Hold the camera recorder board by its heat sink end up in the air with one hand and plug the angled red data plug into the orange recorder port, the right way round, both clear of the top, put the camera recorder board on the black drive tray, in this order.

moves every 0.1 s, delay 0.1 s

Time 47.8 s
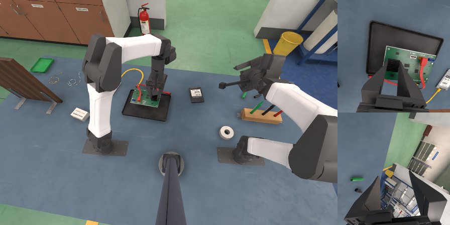C561 R586623372518545588456424548075 L484646350490596476402494517030

hold
hold
L500508492495500501500
L504514487494499501500
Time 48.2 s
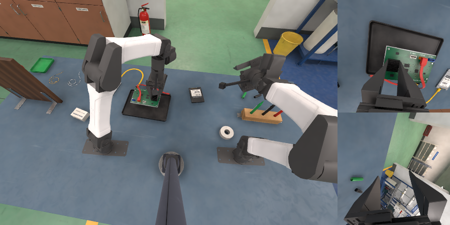C561 R586623372518545588456424548075 L485647349490596475402494517030

L503519486493498501500
L503518487494499502500
L501517490495499502500
L500515492
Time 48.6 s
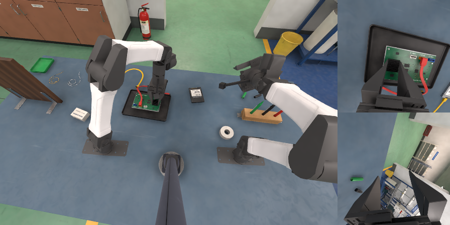C561 R586623372518545588456424548075 L486654346490595469401495516030

L499512494
L499510495
L499510495
L499511495
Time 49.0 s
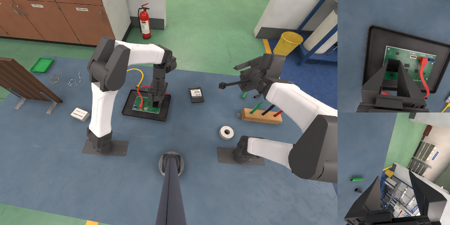C561 R586623372518545588456424548075 L486656345490594468401495516030

L499511497
hold
hold
L499511500500500502518
hold
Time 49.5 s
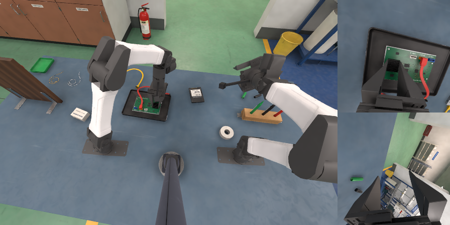C561 R586623372518545588456424548075 L486656345490594467401495515030

L499511500
hold
L501504502501500500500
L502492505502499500500
L499479507504499499500
